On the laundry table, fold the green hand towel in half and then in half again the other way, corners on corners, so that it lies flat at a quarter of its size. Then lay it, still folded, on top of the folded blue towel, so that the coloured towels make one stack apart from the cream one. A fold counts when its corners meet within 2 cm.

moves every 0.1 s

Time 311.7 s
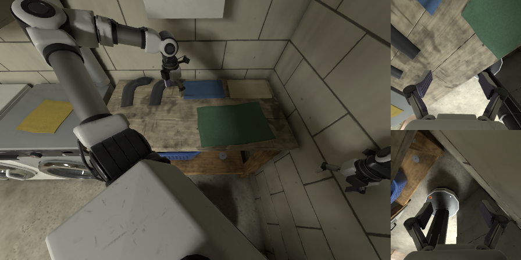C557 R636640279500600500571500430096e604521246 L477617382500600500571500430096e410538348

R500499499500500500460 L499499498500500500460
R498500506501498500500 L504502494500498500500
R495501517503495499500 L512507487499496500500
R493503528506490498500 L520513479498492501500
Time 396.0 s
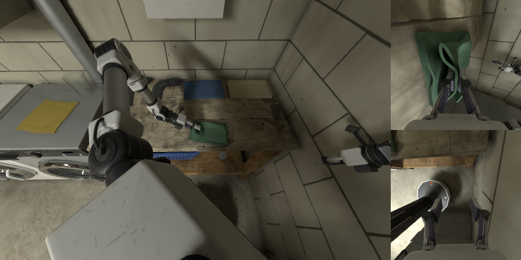C557 R628630293481597518598518504060e601518245 L505665357589543485542410492005e431567367

L494499503
L493499503
L494499503
L495499502500500500517
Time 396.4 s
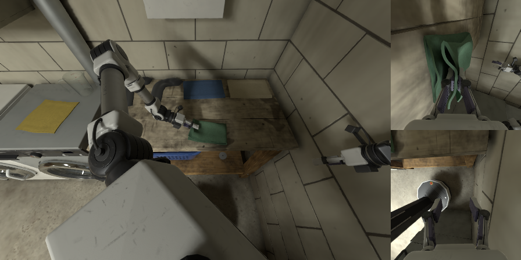C557 R628630293481597518598518504060e602518245 L503665359589543485542410492006e428567366

L499496500
L501494499500500500523
L503492498
L501492499
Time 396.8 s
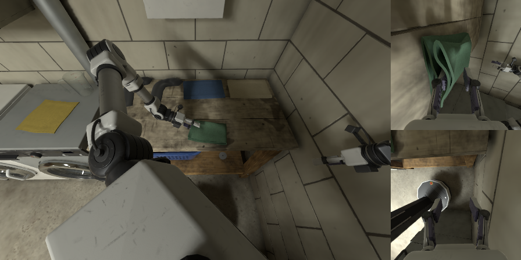C557 R628630293481596518598518504060e601518245 L503663359589543485542410492034e426567365

L495493501500505500500
L486496503499511500500
L480498505498516501500
L478498506498519502500
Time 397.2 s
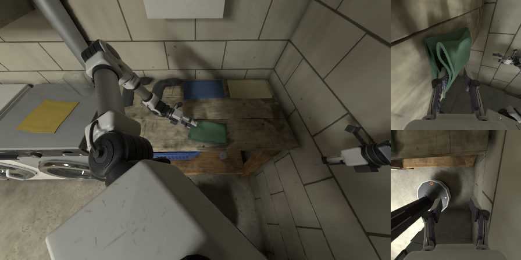C557 R628630294481596518598518504060e602518246 L498662361586543471541410488034e422566363

L477497506498518502500
L476495505498516503500
L479486505498512506500
L486476505498510510500
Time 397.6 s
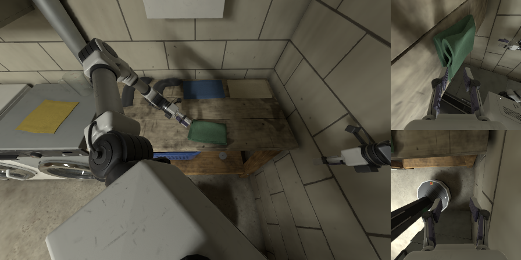C558 R628630293481596518598518504060e601518245 L490659363576547455544412482034e421565362

L496468505499510514500
L505465505499511516500
L517466505499511517500
L527472504498510516500
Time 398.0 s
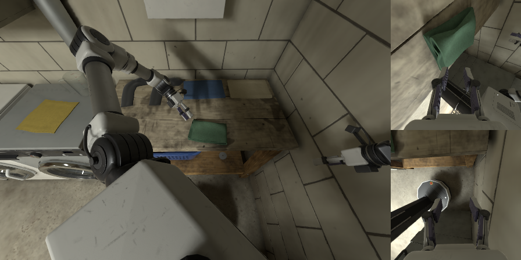C557 R628630293481597518598518504060e602518246 L494647366558560445558422476034e421557361

L529480502499508513500
L526486501499506509500
L515491499500503505500
hold
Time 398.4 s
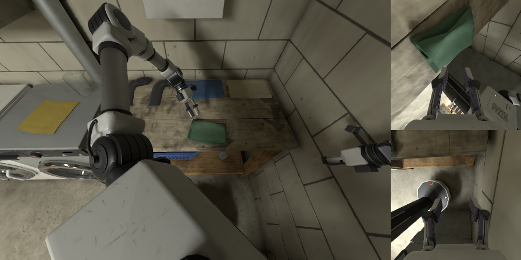C558 R628630293481597518598518504060e601518245 L501643367546566440565430472034e440545365

L499498499500500500500
hold
hold
hold
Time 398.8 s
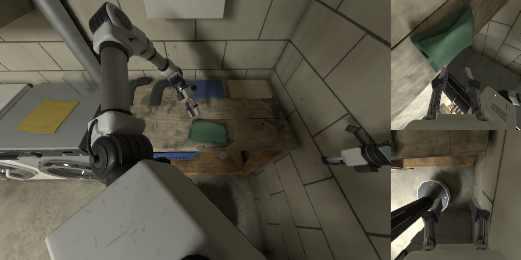C558 R628630293481597518598518504060e601518245 L502643367546566440565429473034e442545365

hold
L497501491501499502480
L494504485502497506500
L491506480503494510500
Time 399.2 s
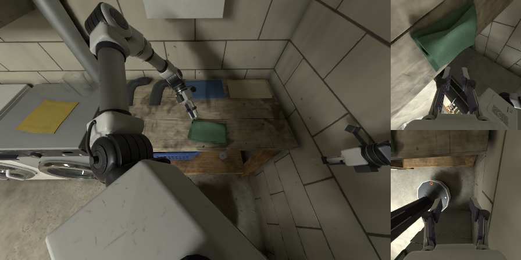C558 R628630293481596518598518504060e601518245 L501644365545568442568432473021e439545364

L491507479504493513500
L491507478505492515500
L492506479505492516500
L493506480505492516500
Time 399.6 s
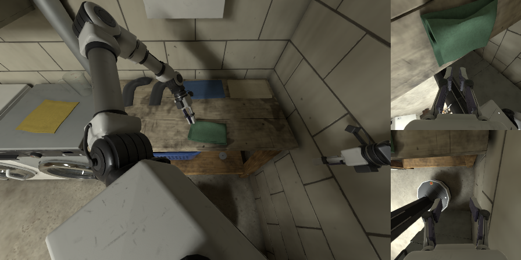C557 R628630293481596518598518504060e602518245 L497647357536580451583449478014e432544362

L493507481505492516500
L493509481505491516500
L494512481505491515500
L496517481505492515500
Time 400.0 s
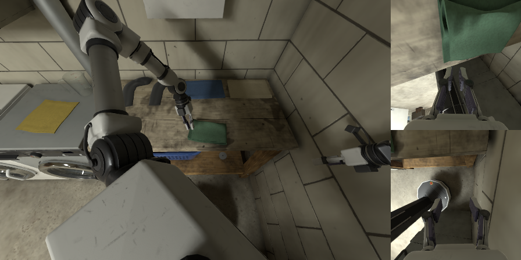C557 R628630294481597518598518504060e601518246 L495652350523589460594469485014e435541362

L497521482504493513500
L499522484502495509500
L499519488
L498511493
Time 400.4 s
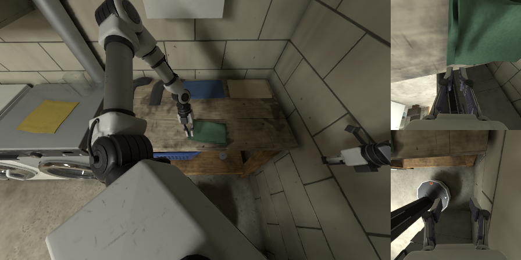C557 R628630294481597518598518504060e601518246 L494660345516592463597479490014e448540365

L498504496
hold
L499499498501500500500
hold
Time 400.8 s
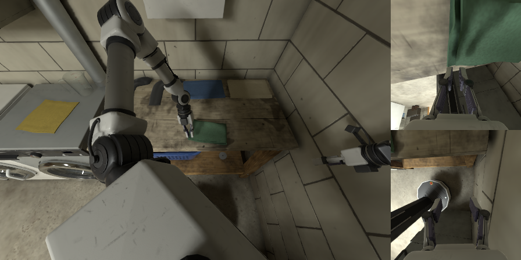C557 R628630293481597518598518504060e601518246 L495661345516592464597479490014e450541365

hold
hold
L500503499
L501508499
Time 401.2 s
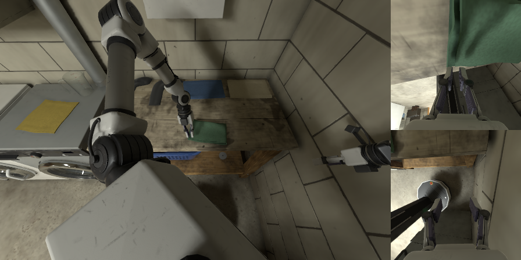C557 R628630293481597518598518504060e601518246 L495662345516592464597479490014e450541365

L501510498
L500509498
L499507498
L499506499
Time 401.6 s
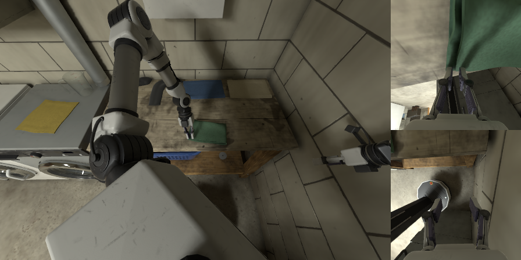C557 R628630293481597518598518504060e601518245 L495665345516592464597479490014e455543366

L499503499500500500500
hold
hold
hold
L499499498
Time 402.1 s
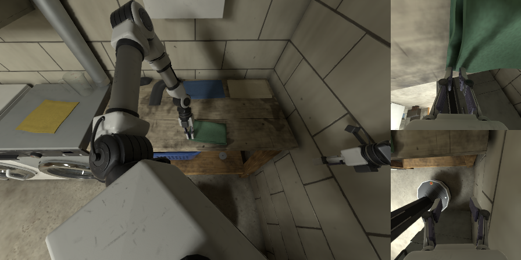C557 R628630294481597518598518504060e601518246 L495666345516592464597479490014e456544367

L499500498500500500497
L498500498
L497499498500500499496
L496499498500500498500
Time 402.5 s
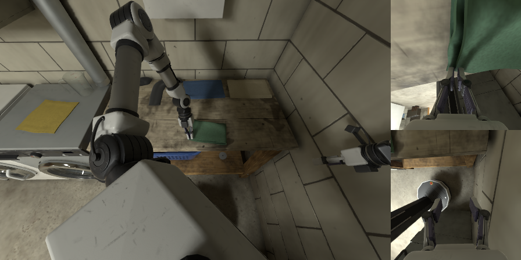C557 R628630294481596518598518504060e601518246 L495667345517592464597478490007e455544367

L496499498500500497497
L496499499500500497500
L496499499500500497505
hold
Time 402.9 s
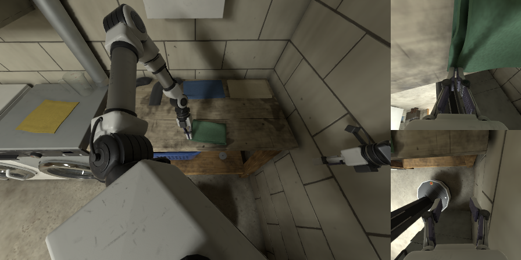C557 R628630293481596518598518504060e601518246 L494667345521591463596474490004e450546367

hold
hold
hold
hold
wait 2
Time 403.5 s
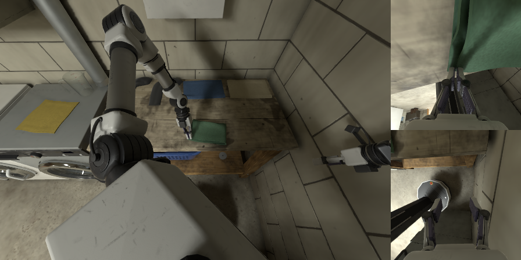C557 R628630293481597518598518504060e601518246 L494667345521591463596474490004e449546367

L499496498
L499493498500500501500
L497491498501499504500
L496492498501499508530
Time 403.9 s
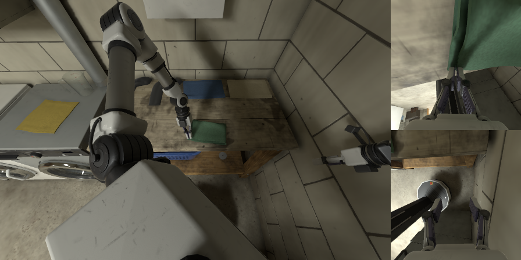C557 R628630293481597518598518504060e601518245 L493665345518591464597477490004e449545366

L503495497501500511500
L511499496501500512500
L512503496501500509500
L506505497501500505500
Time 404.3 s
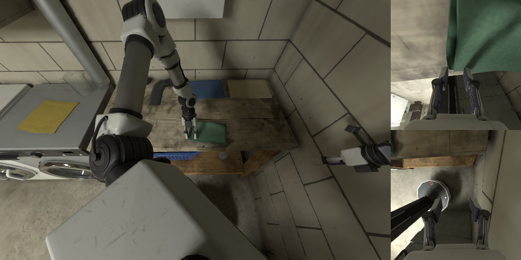C557 R628630293481597518598518504060e601518246 L496665344506593465599490490034e466540365

L499506498
L496505499
L497503499
hold
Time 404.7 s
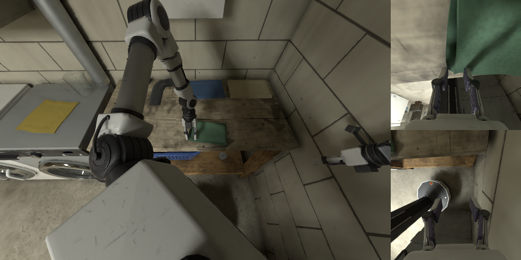C557 R628629293482597518598518504060e601518245 L496667344505594465599491490034e469541365

hold
hold
hold
L497499499500500499493
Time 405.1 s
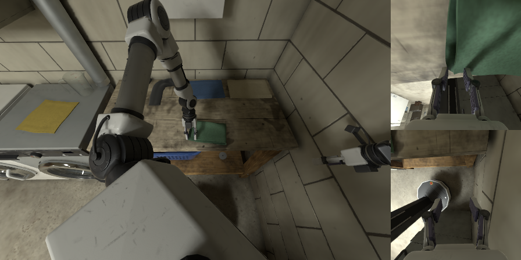C557 R628630294481597518598518504060e601518246 L496667344505594465599491490034e469541366

L496500500500500498490
L495500500500500497490
L494500500500500496490
L493500499500500495490
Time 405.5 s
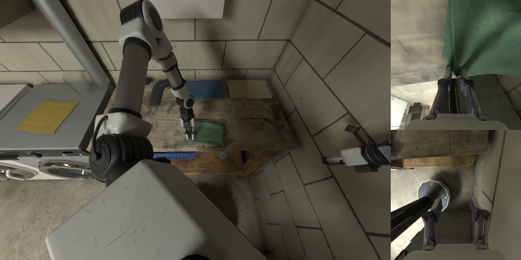C557 R628630294481596519598518504060e601518246 L495667345509593465599486490015e463542366

L493500499500500495497
L495500498500500496500
L497500498
hold
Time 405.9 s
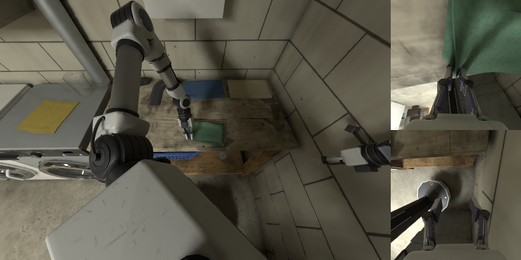C557 R628630294481596518598518504060e601518246 L494667345514593465598481490014e456544367

hold
L497500499500501504506
L496500499500501507512
L495500499500500507500
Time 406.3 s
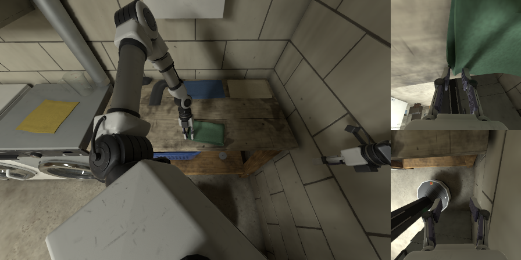C557 R628630294481597518598518504060e601518246 L493667345509593465599487489026e459543367

L496499498500500506505
L496499498500500506500
L496499499501500506500
hold
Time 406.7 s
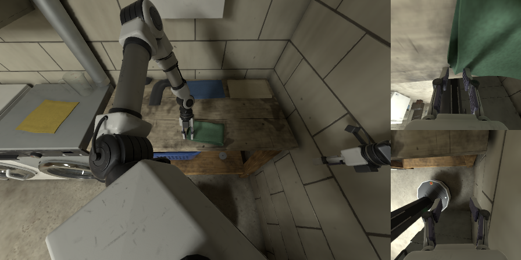C557 R628630293481597518598518504060e601518246 L492667345502594465599494490031e464542366

hold
hold
L498492499
L498485500501501500513
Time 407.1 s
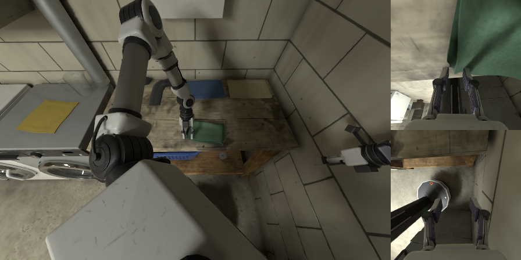C557 R628630293481596518598518504060e601518245 L492666345502594465599494490031e464542366

L499480503505502500500
L498479506509503500500
L499481510510503499500
L499485510509503499500
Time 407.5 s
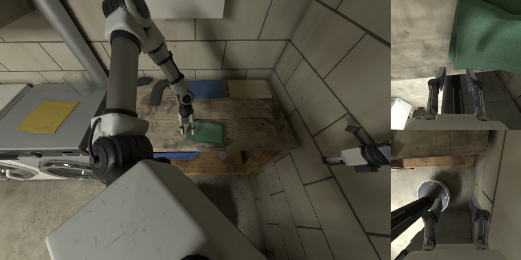C557 R628630293481596518598518504060e601518246 L492658349502597475599494485044e457536364

L499491506506502500500
L499496502
hold
hold
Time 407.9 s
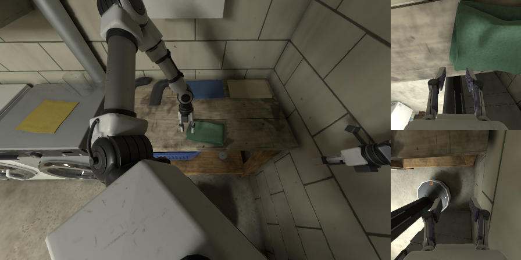C557 R628630294481597518598518504060e601518246 L492657350501598479599495484044e455534363

hold
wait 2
L499500497
hold
hold
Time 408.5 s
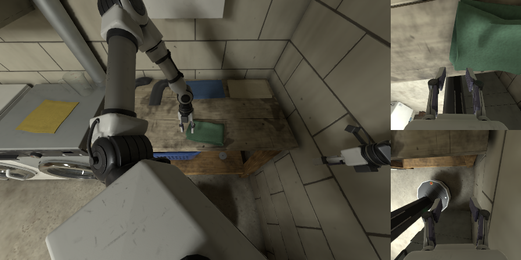C557 R628630293481597518598518504060e601518246 L491657350501598479599495484044e455534363

hold
L498500501499501496504
L498501504498503492510
L498502505498505487500
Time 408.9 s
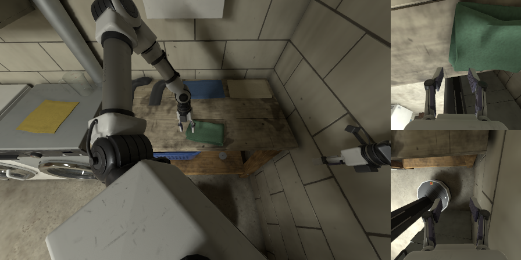C557 R628630294481596518598518504060e601518246 L491658351507597477598488482054e449536363

L498502504497506484504
L498504502496506481500
L497505501496507481500
L497506500497507481500
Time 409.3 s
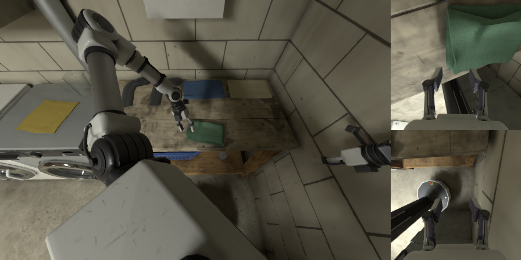C557 R628630293481596518598518504060e602518245 L491660353528591470590464475058e428547362

L496506499497507481500
L495507499497506482500
L496507498497506484500
L500507497498504490500
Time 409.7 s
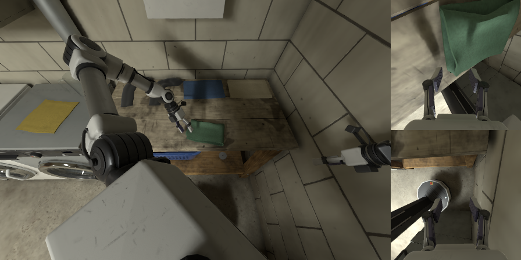C557 R628630293481596518598518504060e602518245 L490663353544582464578445471059e413561358

L505508496
L508506496
L509503496
L508499496
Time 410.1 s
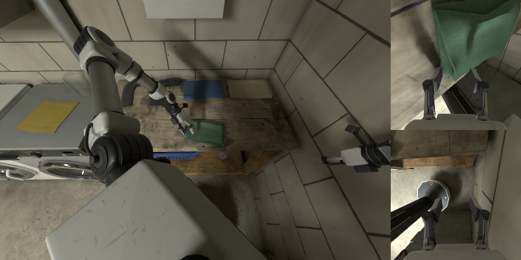C558 R628630293481597518598518504060e601518245 L493666352546581463576443470058e422557362

L506497496
L504495496
L503492497
L505489497
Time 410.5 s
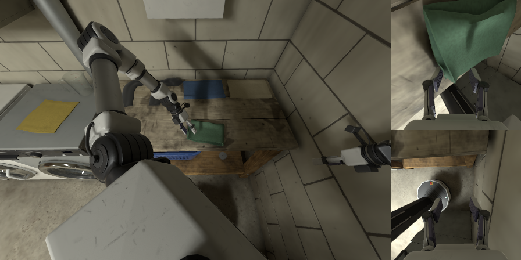C557 R628630293481597518598518504060e601518245 L495664351546581463576443470059e427555363

L506488496
L507486495
L508485495
L508483495
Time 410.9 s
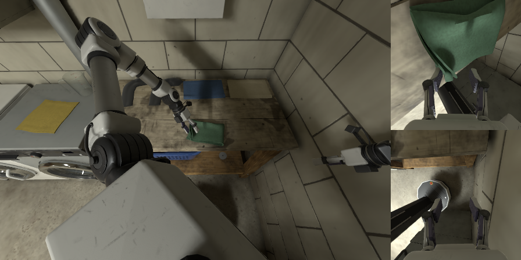C557 R628630293481597518598518504060e601518245 L498660350546581463576443470058e427552363

L507484495
L504488496
hold
hold
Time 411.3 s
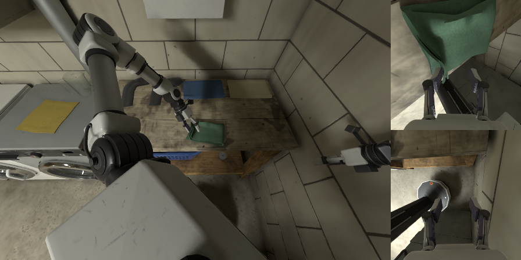C557 R628630294481596518598518504060e601518246 L500656350546581463576443469058e427550362

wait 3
L499498498
hold
hold
L494501500
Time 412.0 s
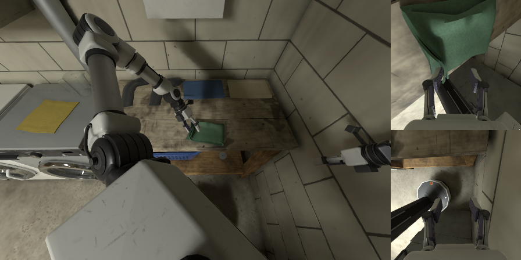C557 R628630293481597518598518504060e601518245 L500656350546581463576442470058e427550362

L490504502
L487507503
L486508502
L485509502
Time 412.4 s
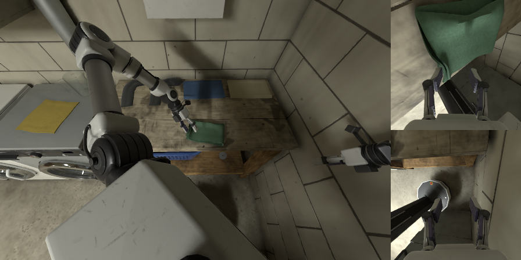C557 R628630293481596518598518504060e602518245 L495660351546580463576442470058e422554361

L486508502
L487506502
L487503501
L488498501
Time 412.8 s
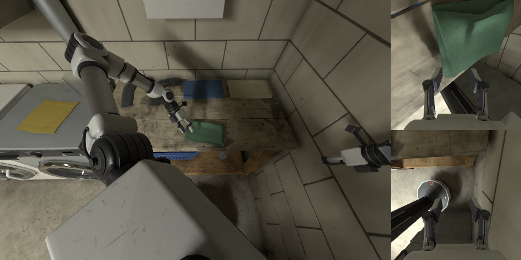C557 R628630293481596518598518504060e601518245 L491662353546580463576442470058e415560359

L489495501
L493495500
hold
hold
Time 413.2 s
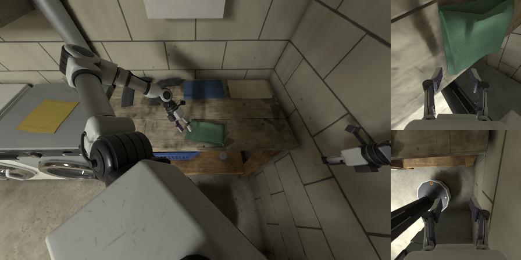C557 R628630294481597518598518504060e602518246 L489661353546580463576442470058e408566355

hold
L501499492502497505492
L503500486503493509485
L507502481504490512500
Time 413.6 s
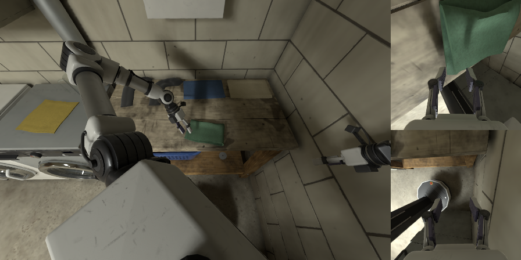C557 R628630293481597518598518504060e602518245 L490662350542585467582449473043e409564355

L509503480504490513500
L511503485503494509500
L510503491
L508502496500499500500
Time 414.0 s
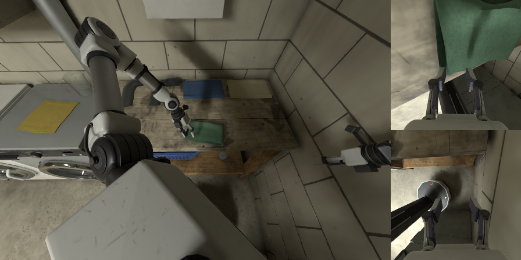C557 R628630294481597518598518504060e601518246 L493664346535590473588459477043e426552363

L505500497
L504497498
L503495497
L504492497
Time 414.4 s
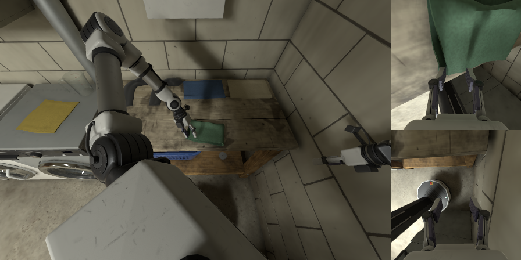C557 R628630293481597518598518504060e601518245 L496663346536589473588458478044e433549364

L505491497
L506490496
L506490496
L504492496
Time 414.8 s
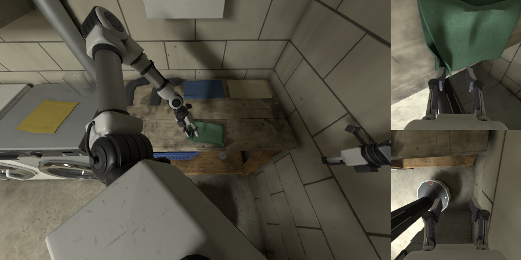C557 R628630293481597518598518504060e601518245 L499660346536589473588458478043e435546364

L501496497
hold
hold
hold
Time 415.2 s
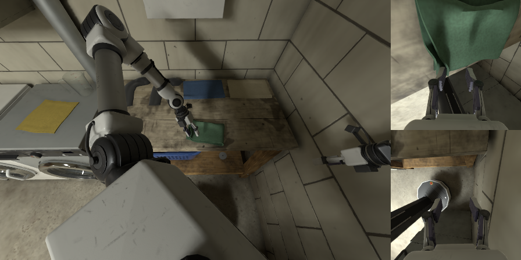C557 R628630294481597518598518504060e601518246 L499660345536589473588458478043e436546364

L497501498502499503500
L496504498504499505493
L495505498505499507500
L495504498504499507485
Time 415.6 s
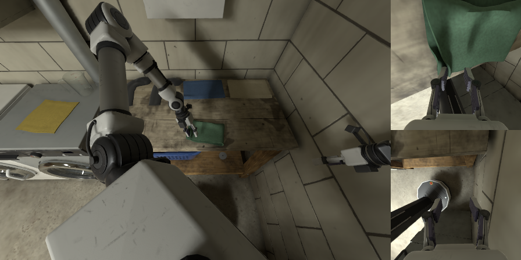C557 R628630293481597518598518504060e601518246 L498661346531592477590464477037e439544364

L494503498504499507500
L494502499504499507489
L494502500504500506500
L494501500502500505500
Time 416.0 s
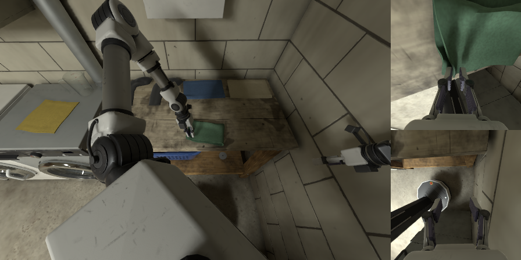C557 R628630294481597518598518504060e601518246 L495663346522596482594474477016e445542365

L495500499501500503500
hold
hold
L500499498500500500484
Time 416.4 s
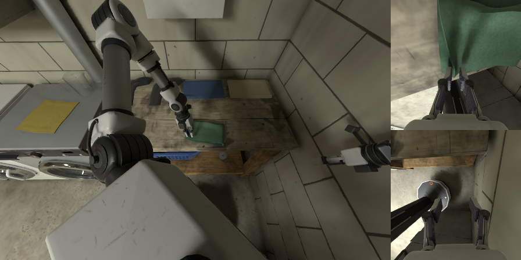C557 R628630293481597518598518504060e601518246 L494663346521596482594476477016e445542365

hold
hold
hold
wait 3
L500500498
